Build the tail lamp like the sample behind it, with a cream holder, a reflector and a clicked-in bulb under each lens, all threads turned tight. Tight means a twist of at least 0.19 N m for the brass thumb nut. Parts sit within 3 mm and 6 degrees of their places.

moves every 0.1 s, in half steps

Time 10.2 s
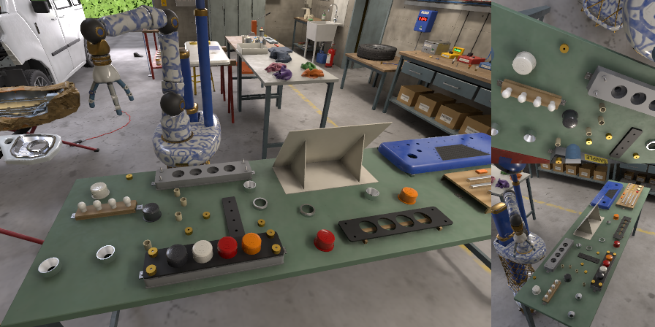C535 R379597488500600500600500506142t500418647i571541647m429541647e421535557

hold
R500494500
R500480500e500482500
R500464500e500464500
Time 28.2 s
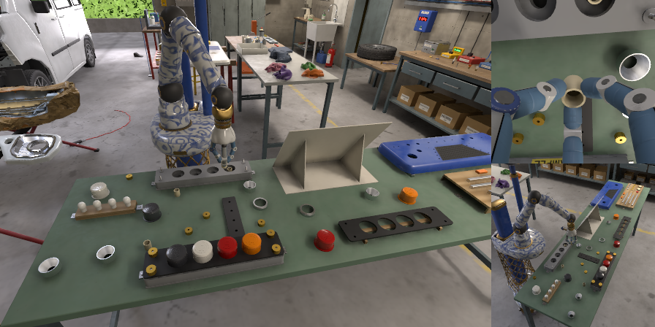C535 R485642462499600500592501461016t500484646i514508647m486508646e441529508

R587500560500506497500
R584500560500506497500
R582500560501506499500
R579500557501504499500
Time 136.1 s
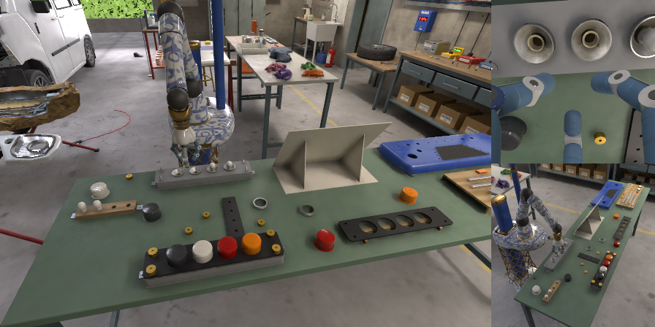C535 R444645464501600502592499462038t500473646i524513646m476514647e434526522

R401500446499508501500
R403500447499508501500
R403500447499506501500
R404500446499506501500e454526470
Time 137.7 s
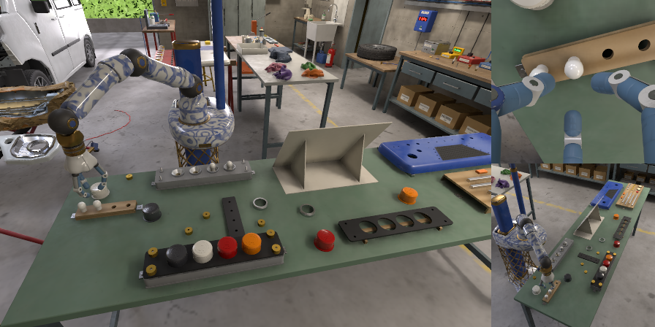C535 R372648424500600501584500445038t500473646i524513646m476514647e402561495

hold
R500500500
hold
R500502500
R501512499
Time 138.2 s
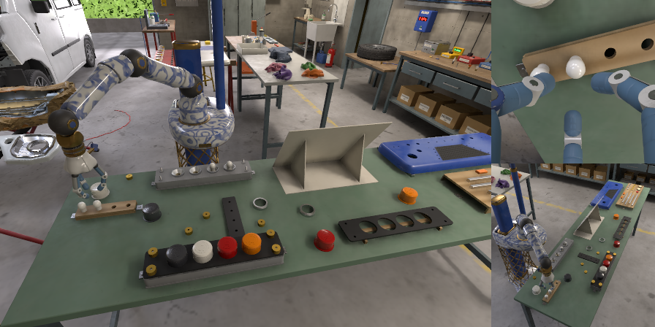C535 R371649423500600500584500445038t500473646i524513646m476514647e402561495

R504524499
R504538499
R504546499
R503544497
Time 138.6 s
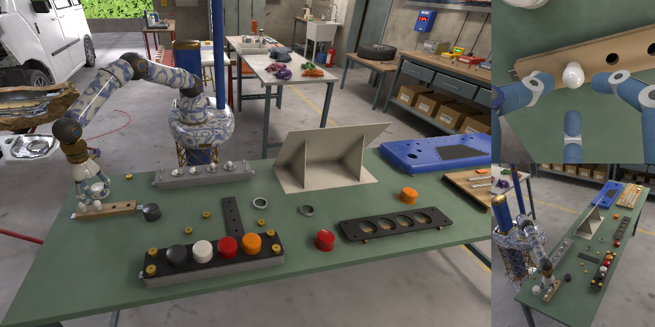C535 R372656423500600500584500445038t500473646i524513646m476514647e401564493

R501538499
R500532500
R500526500
R500514500
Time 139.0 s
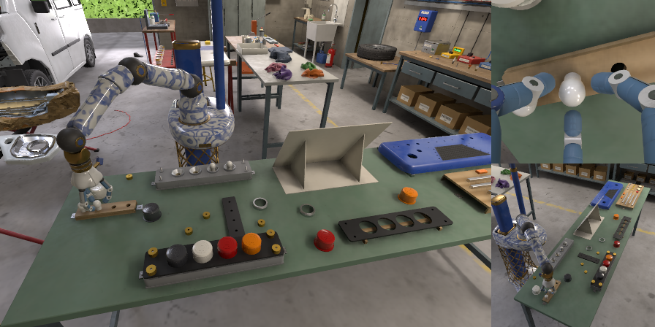C535 R372663423500600500584500445038t500473646i524513646m476514647e401568492

hold
hold
hold
Rt500505500i496498500m505497499
hold
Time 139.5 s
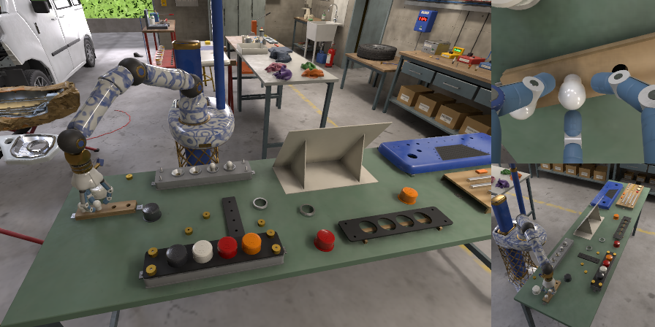C535 R372664423500600500584500445036t500474646i523513646m477513647e401568492

Rt500505500m505498500
Rt500505500i496498500m504498500
Rt500504500i496498500m504498500
Rt500505500i496498500m504497500
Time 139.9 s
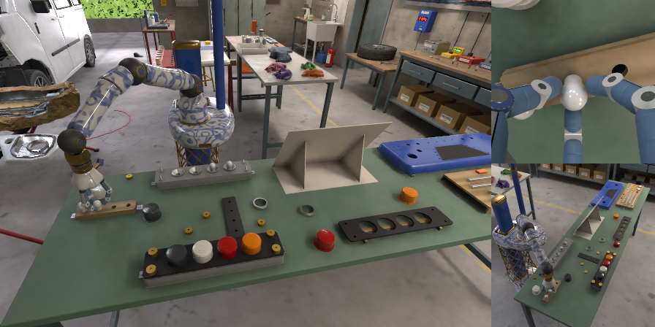C535 R372664423500600500584500445024t500481646i518511646m483510646e401568492

Rt500505500i496498500m504498500
Rt500503499i496497498m504498498
Rt500511494i486492492m514492492
Rt500518490i477486485m523487485
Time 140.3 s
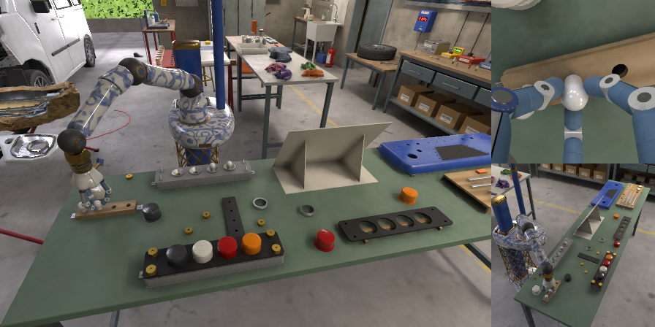C535 R372664423500600500584500445020t500483646i516509646m485509646e401568492

Rt500520488i475486483m525486482
Rt500519489m524486483
Rm524486484
Rt500518490i476485484
hold
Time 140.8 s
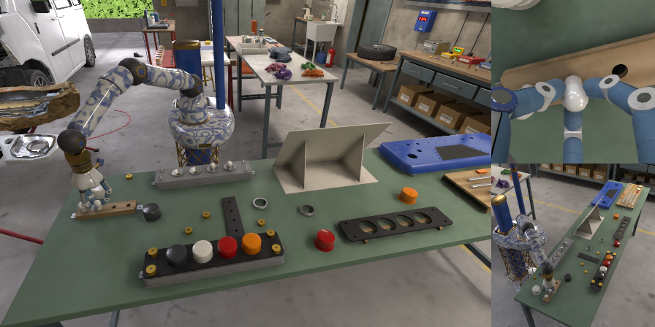C535 R372664423500600500584500445018t500484646i515509646m485508645e401568492

R500490500
R500476500
R506452503
R514428509
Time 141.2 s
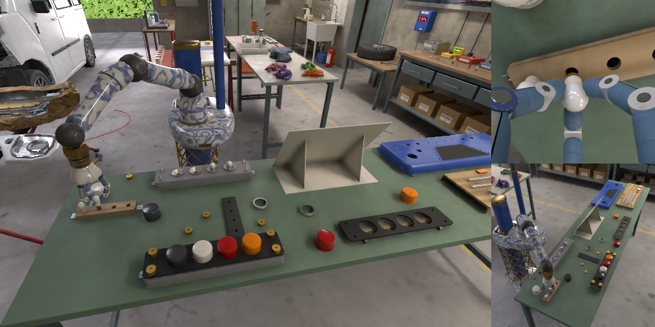C535 R373657423500600500584500445018t500484646i515509646m485508645e401565493

R534426523500498500500
R559446540500494500500
R580470553501492499500
R589488559501492499500
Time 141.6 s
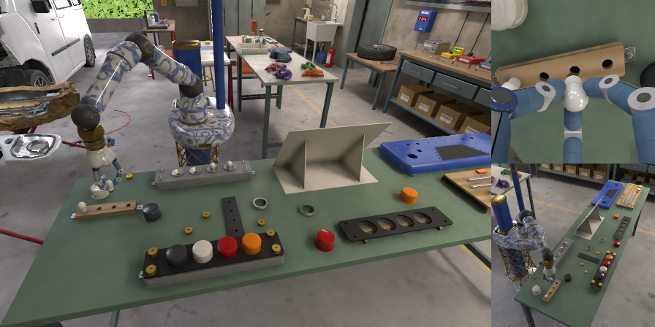C535 R386647432500600500586500449018t500484646i515509646m485508645e408549500

R590498560501492499500
R590500560501490499500
R592500559501490499500
R592500559501492499500
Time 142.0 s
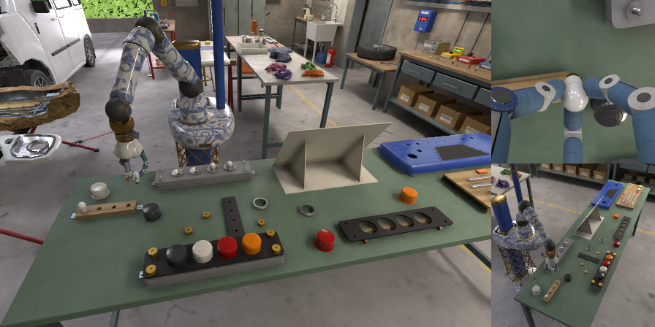C535 R406647445500600499589500455018t500484646i515509646m485508645e416537509

R590500560501492499500
R590500560501492499500
R592500559501492499500m524487484
R592500559501490499500
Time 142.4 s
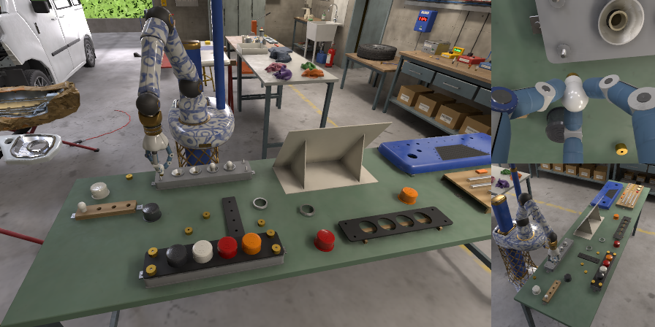C535 R425647457500600499592500460018t500484645i516509646m485509645e425530517

R590500557501490499500
R590498557501492499500
R587500557501492499500
R583500553501490499500
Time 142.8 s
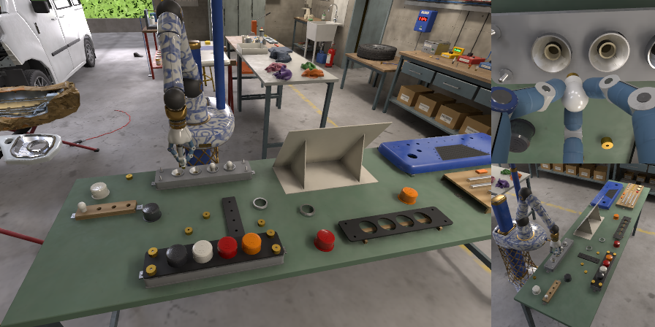C535 R444647470499600499594500466018t500484645i516509646m485509645e433525524

R566506541501492499500
R539516526
R518520513
hold
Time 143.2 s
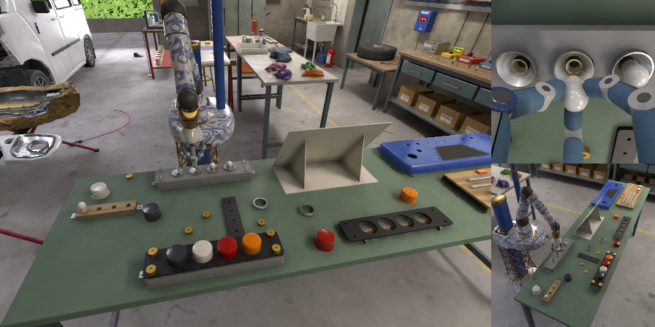C535 R452650474500600500595500469018t500484645i516509646m485509645e437525525

hold
hold
hold
R500510500501500496500
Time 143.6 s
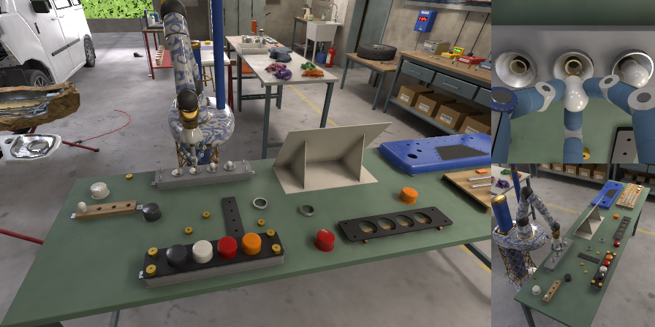C535 R452650474500600500595500469018t500484645i516509646m485509645e437525525

R497520500500500492500
R497526500501500493500
R499528501501500496500
R500524500
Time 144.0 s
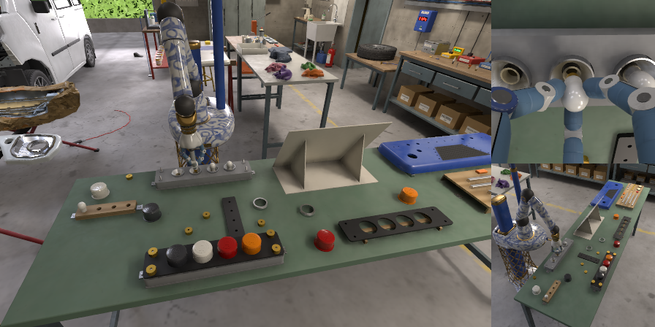C535 R451656475505600501595496468018t500484645i516509646m485509645e435527520

R500518500
R500516500
R500514500
R500508500m525488484
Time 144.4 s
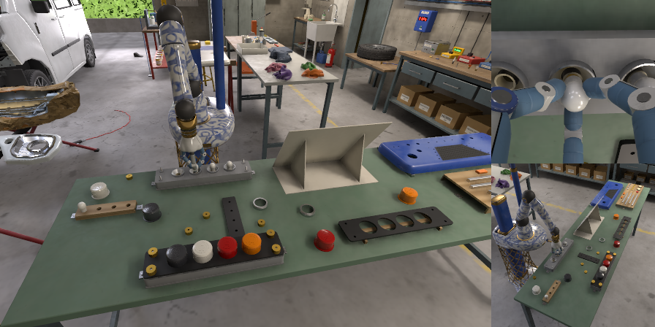C535 R451659474505600501595496468018t500484645i516509646m485509645e434528517

hold
R499500501
hold
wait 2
R500502500
